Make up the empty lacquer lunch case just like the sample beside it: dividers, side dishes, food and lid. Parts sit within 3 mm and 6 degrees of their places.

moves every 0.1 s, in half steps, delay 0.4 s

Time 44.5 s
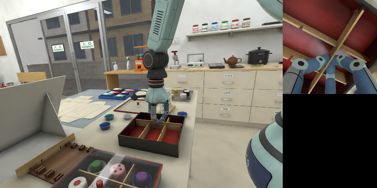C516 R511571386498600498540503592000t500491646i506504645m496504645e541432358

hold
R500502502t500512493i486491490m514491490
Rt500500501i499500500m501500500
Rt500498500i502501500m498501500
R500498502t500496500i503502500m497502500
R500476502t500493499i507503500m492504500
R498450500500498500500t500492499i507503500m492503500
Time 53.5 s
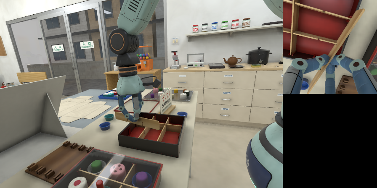C516 R491555367503600498442500419000t500490646i506503645m496504646e538427343

hold
hold
hold
R500508498502500498500
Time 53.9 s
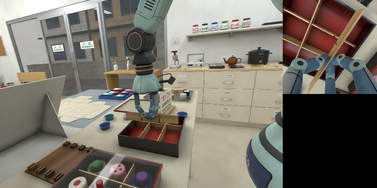C516 R504555370505600498460500408000t500490646i506503645m496504646e544423343

R500518496
R500524496500500498500
R500528498
R500526500
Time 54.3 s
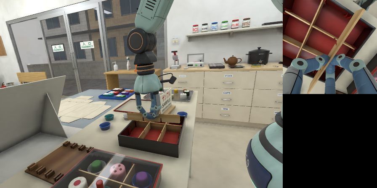C516 R504556370506600499461501408000t500490646i506503645m496504646e545423343

R500522500
R496514502
R494508501502500502500
R496506502502500504500
